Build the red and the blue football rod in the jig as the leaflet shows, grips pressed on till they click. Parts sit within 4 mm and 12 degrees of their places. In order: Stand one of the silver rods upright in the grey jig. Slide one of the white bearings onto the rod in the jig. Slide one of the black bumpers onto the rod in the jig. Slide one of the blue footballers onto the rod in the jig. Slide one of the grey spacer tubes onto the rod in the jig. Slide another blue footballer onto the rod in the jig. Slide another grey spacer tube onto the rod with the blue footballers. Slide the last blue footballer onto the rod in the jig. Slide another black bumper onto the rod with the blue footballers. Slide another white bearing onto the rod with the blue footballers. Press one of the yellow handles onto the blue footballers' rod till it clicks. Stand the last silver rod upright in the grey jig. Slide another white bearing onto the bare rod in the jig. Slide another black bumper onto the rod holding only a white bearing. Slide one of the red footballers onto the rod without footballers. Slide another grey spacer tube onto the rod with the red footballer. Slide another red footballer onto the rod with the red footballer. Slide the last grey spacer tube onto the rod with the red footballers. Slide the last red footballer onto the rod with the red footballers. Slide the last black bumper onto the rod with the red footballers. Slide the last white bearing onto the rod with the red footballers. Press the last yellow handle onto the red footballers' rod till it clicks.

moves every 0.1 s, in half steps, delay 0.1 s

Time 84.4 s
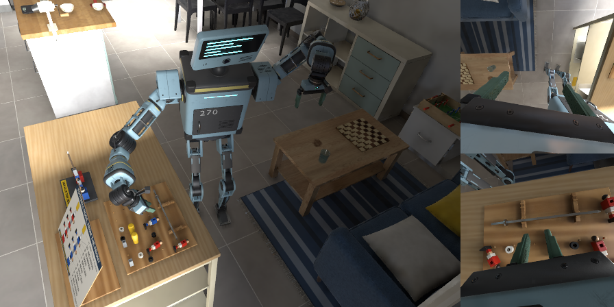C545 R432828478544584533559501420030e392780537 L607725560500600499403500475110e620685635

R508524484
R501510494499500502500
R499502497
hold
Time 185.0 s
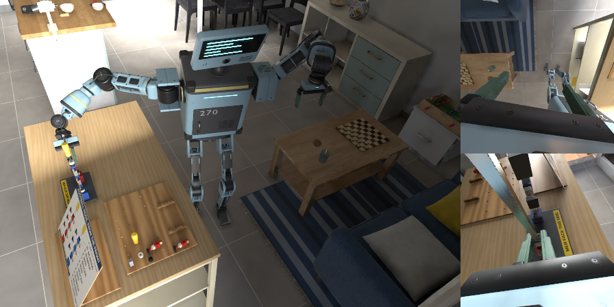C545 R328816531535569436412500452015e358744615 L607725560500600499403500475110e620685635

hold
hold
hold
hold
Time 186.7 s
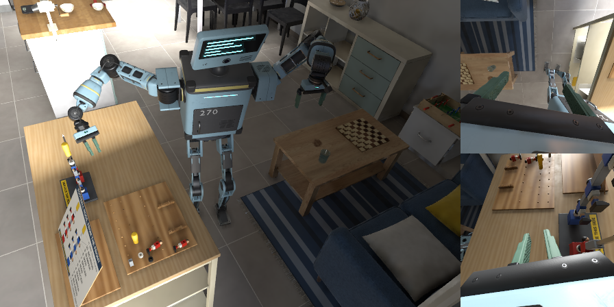C545 R356808545549570448428499431027e364734631 L607725560500600499403500475110e620685635

R601458448501474498500
R591452441500478500500e487486460
R583448434500484500500
R576444426500490500500
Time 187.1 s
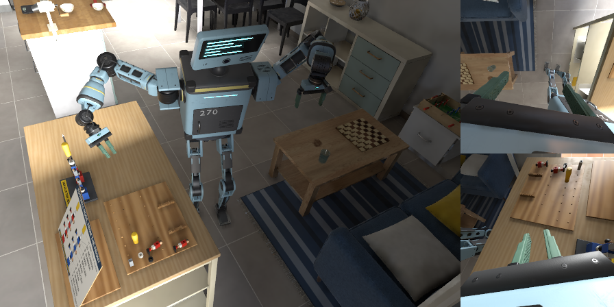C545 R379799534558571460444500417027e362728624 L607725560500600499403500475110e620685635

R569442421
R567440417499504497500
R561440415499512497500
R558442413498516499500
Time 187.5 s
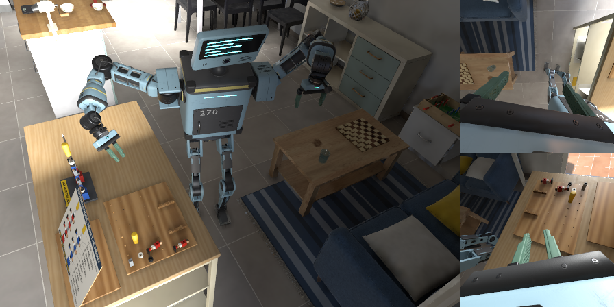C545 R393788519559572463447500415027e359725611 L607725560500600499403500475110e620685635

R557442410498522499500
R555442409498528499500e499494432
R553444408496532498500
R553446408496532498500
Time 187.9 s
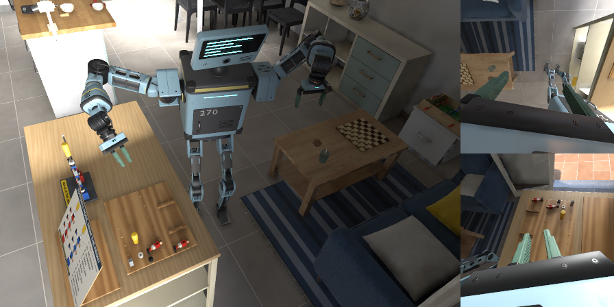C545 R407774497552571453434499425027e358723596 L607725560500600499403500475110e620685635

R550454415498530499500e501534418
R547460421498526499500e501582406
R542462427498524499500 Le503504499
R534466432496520498500e530622392
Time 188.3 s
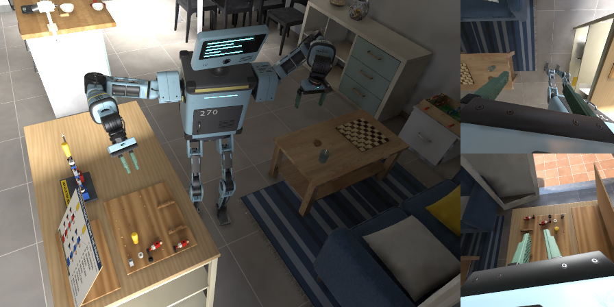C545 R419764478541570442419498441027e358732576 L607725560500600499403500475110e620685635

R536478438499516497500e548606392
R543468437498512499500e560574396
R554480433
R551486439
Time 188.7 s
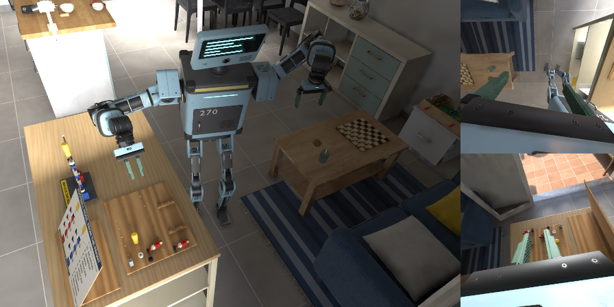C545 R426757465535569437413499451027e368755553 L607725560500600499403500475110e620685635

R538494456499500502500
R521504477
hold
hold
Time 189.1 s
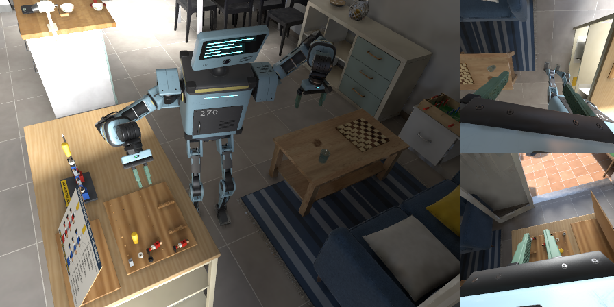C545 R436755453533569436412498452027e379759540 L607725560500600499403500475110e620685635

R500500500
hold
hold
hold
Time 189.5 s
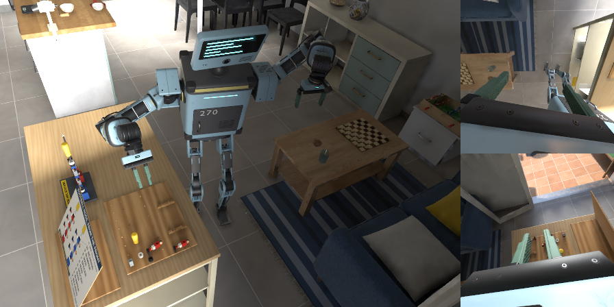C545 R436755453533569436412498452027e379759540 L607725560500600499403500475110e620685635

R499522502502500501500
R499542502504500502500
R500548500504500502500
R500540500504500502500
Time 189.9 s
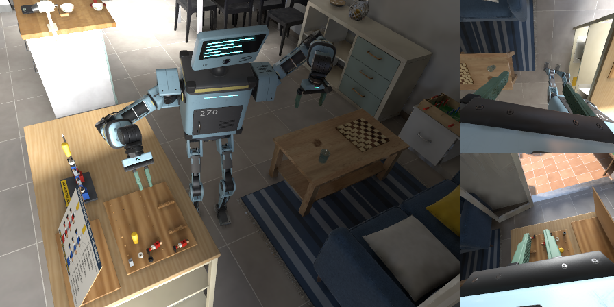C545 R436760454533570437412498452027e378761541 L607725560500600499403500475110e620685635

R499524502
hold
R500500500
hold
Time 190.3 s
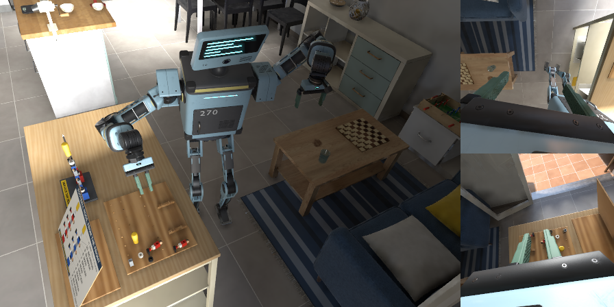C545 R436765454532572438412498452027e378762542 L607725560500600499403500475110e620685635

hold
B504501500
B516504500
B531508500
B543511500
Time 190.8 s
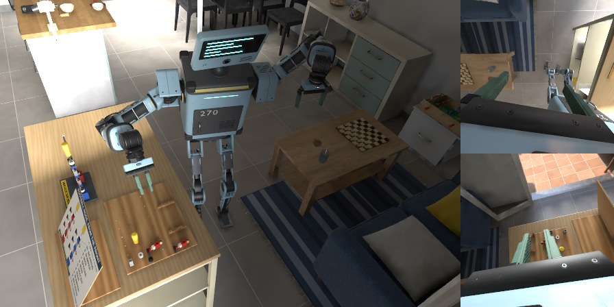C545 R437765452532571438412498452027e379762540 L608724559500600499403500475110e622685633

B549513500
B547513500
B539510500
B525506500
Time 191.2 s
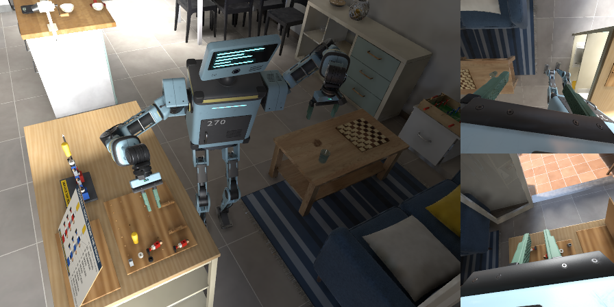C545 R448766432532572438412498452027e389762521 L619725538500600499403500475110e632686615

hold
hold
hold
hold
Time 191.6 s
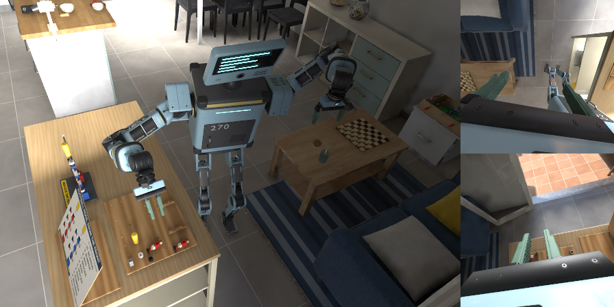C545 R451765427532572438412498452027e392762515 L622725533500600499403500475110e635685609

hold
hold
hold
hold
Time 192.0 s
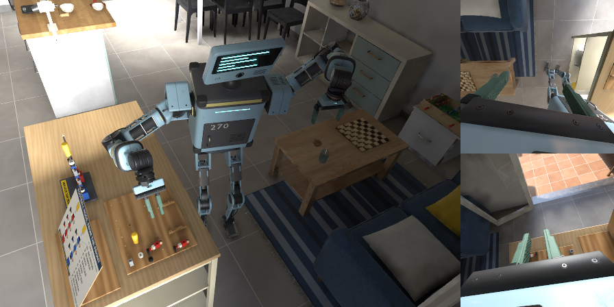C545 R451765427532572438412498452027e392762516 L622725533500600499403500475110e635686609

hold
hold
R504486500500494500500
R507474504502488501500
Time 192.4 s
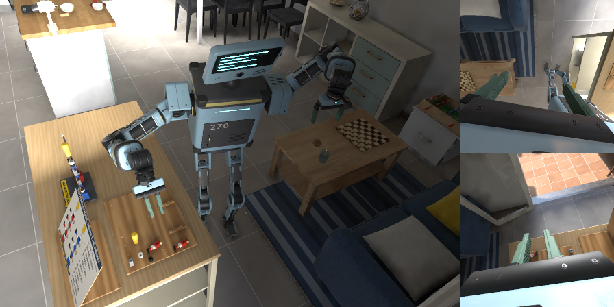C545 R450765427532572438412498452027e392762516 L622725534500600499403500475110e635685609

R512488508502486501500
R520516513502482501500
R528546516504470502500
R532568521505456503503
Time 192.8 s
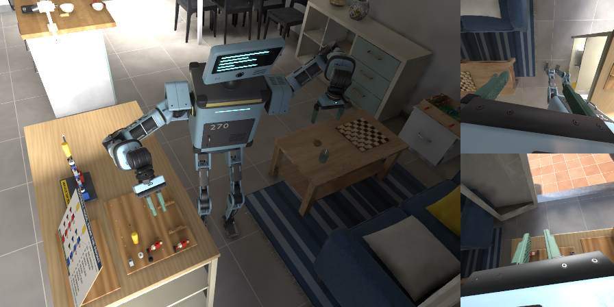C545 R453764429538573443418498443027e393762515 L622725534500600499403500475110e635685609

R531578523504446505500
R530582524504440505500
R528580523504436506500
R527578523504436506500
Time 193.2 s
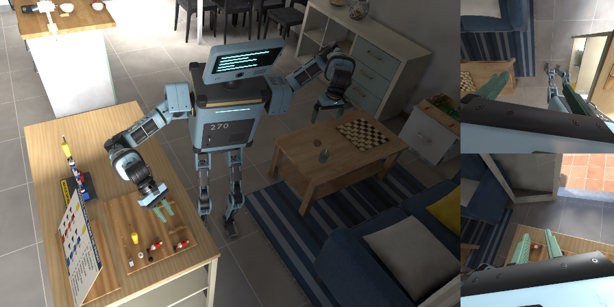C545 R459778433552576461442498419030e394767515 L622725534500600499403500475110e635685609

R524576523503436508500
R524578523502436510500
R522578523500436509500
R520582523500436509500
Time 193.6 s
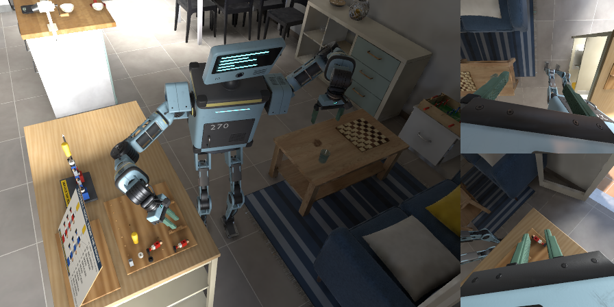C545 R466797439560580496493500400030e403773510 L622725534500600499403500475110e635685609

R520588523498436508500
R520596522496438507500
R520596519496450507500
R517588515497464505500
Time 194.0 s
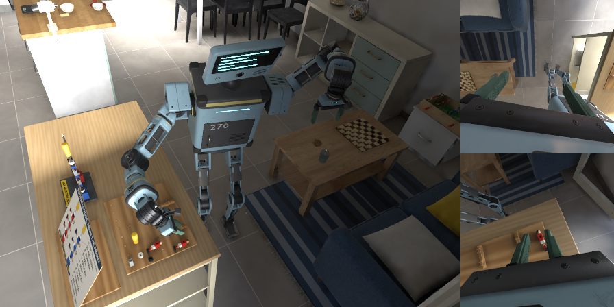C545 R470817444551583523541500409030e415777503 L622725534500600499403500475110e635685609

R509568509498482504500
R504544505
R502522501500500500500
hold
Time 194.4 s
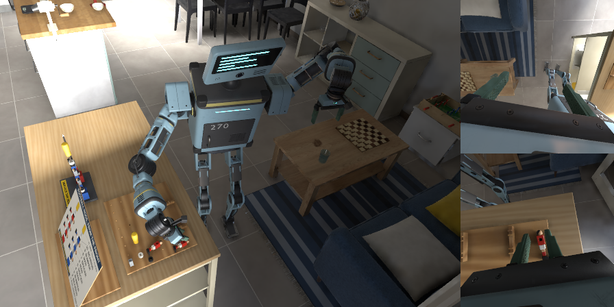C545 R472832447544585530556500417030e422781502 L622725534500600499403500475110e635685609

hold
hold
hold
R500518500
R500536500
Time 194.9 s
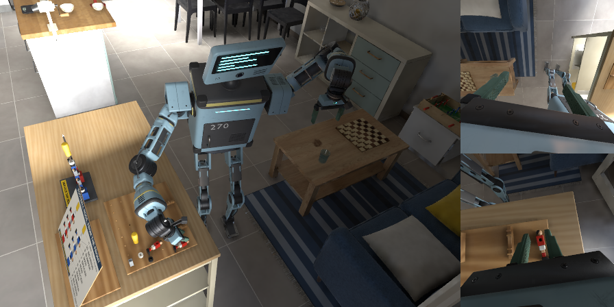C545 R472833446544584530556500417030e422781502 L622725534500600499403500475110e635685609

R500548500
R501550498
R500542500
R500528500
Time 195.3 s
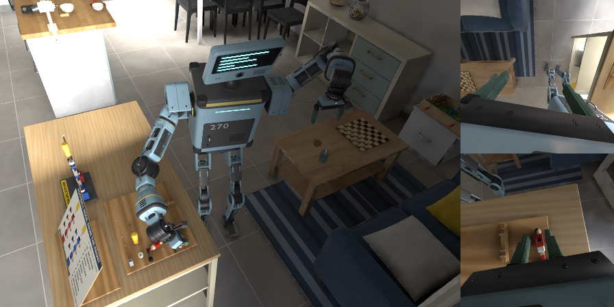C545 R472841446544584530556500417030e425784502 L622725534500600499403500475110e635685609

R500514500
hold
hold
R500500500498498499470
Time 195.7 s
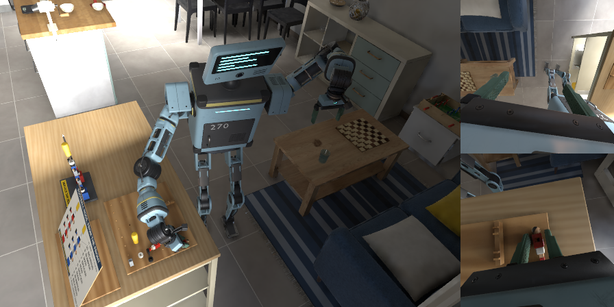C545 R472846446544584530556500417030e427785502 L622725534500600499403500475110e635685609

hold
R500500500500500500500
hold
hold
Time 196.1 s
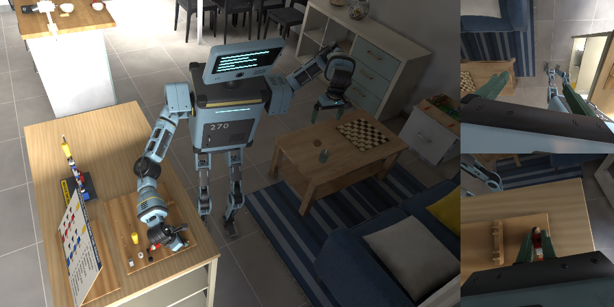C545 R472846446544584530556500417017e427785502 L622725534500600499403500475110e635685609

hold
R497480501500504500500
R490456502500508500500
R468436511500516500500
R449424521500526500500
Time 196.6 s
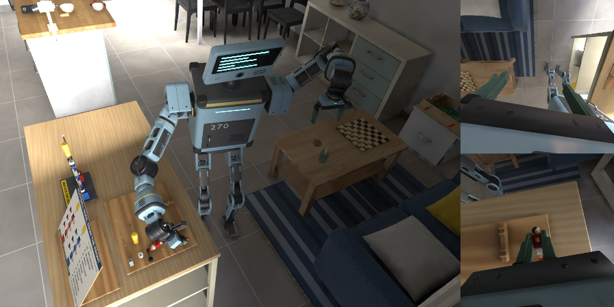C545 R471840447545585528553500415017e423784503 L622725534500600499403500475110e635685609

R430420527500536500500
R418422533500542500500
R412426536503548499500
R410430540503552499500
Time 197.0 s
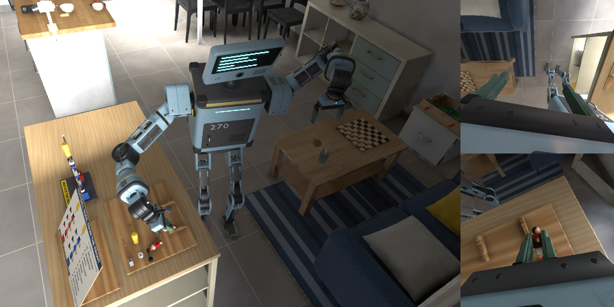C545 R455823453551585513526499403017e400778515 L622725534500600499403500475110e635686609

R410438540500554500500
R416444538500552500500
R423450537501550498500
R429456534501546498500
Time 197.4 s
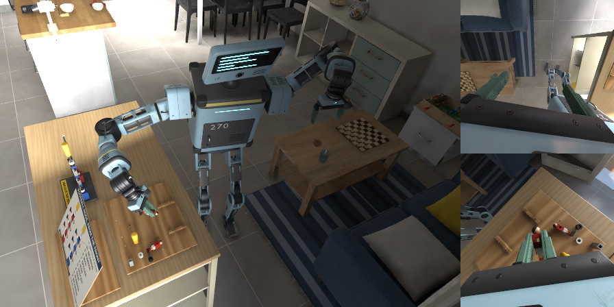C545 R438811461552585494490499401017e379760535 L621725534500600499403500475110e635686609

R428458535500546500500e481348569
R417456541500552500500e497356577
R407454547498556499500e509372588
R401454553500556500500
